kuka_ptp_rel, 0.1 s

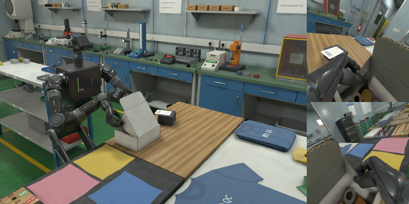R joints 55 25 -59 112 -5 -96 138, 580 -97 975, 75 38 -53, 45 -89 0, 1, tips 16 40 124, 21 58 126, 4 55 125, -12 53 121, -28 53 110. L joints 49 18 -53 112 -15 -104 133, 566 106 974, 80 -27 -54, -33 -95 0, 3, tips 15 -38 124, 22 -58 127, 5 -53 125, -12 -51 121, -27 -51 109. Torso joints 266. Base. Camera 1637 -1045 1659, -61 71 -36, 76 65 1

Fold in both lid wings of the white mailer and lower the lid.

R: PTP_REL {A1 -0.22, A2 -0.05, A3 -0.16, A4 -0.07, A5 -0.32, A6 -0.09, A7 0.11}
R: GRIP(0.6)
L: PTP_REL {A1 -0.33, A2 0.15, A3 0.09, A4 0.14, A5 0.20, A6 0.15, A7 -0.07}
L: GRIP(0.0)
